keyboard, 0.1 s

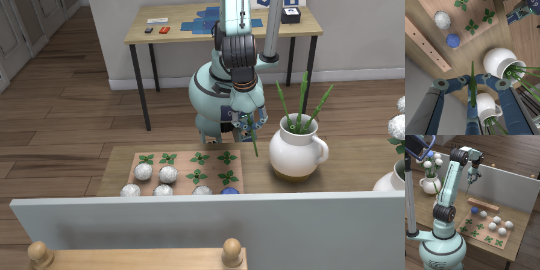R 104 589 771, 15 98 16, 86 -21 46, 7, tips 0 -11 146, 11 7 146, -8 5 145. Base. Camera 930, -4 63 78, 100 6 0

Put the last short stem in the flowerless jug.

> d19 r10 w12 l1 z11
